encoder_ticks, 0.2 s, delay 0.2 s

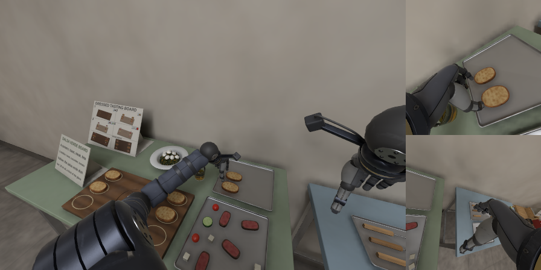R joints 106 10 -82 99 -110 97 -94, 505 58 328, 0 0 -100, 100 0 0, 96, tips 15 -12 123, 21 106 124, 4 106 125, -13 107 122, -28 104 102. L joints 13 44 1 99 33 -75 37, 551 448 65, 8 -15 -99, -88 -48 1, 43, tips 15 -7 125, 15 -86 126, 6 -44 74, -10 -41 65, -22 -40 59. Torso joints 734. Base. Camera 107 71 620, 54 67 -51, 78 -63 0
3251,2164,1112,3170,794,3148,977,96,15,-12,123,21,106,124,4,106,125,-13,107,122,-28,104,102,2198,2554,2063,3178,2421,1190,2472,43,15,-7,125,15,-86,126,6,-44,74,-10,-41,65,-22,-40,59,734,0,0,2048

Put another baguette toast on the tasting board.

3252,2163,1113,3171,795,3149,978,96,15,-12,123,21,106,124,4,106,125,-13,107,122,-28,104,102,2353,2493,1957,3012,2358,1225,2438,43,15,-7,125,15,-87,126,6,-44,73,-10,-41,65,-21,-40,59,734,0,0,2048
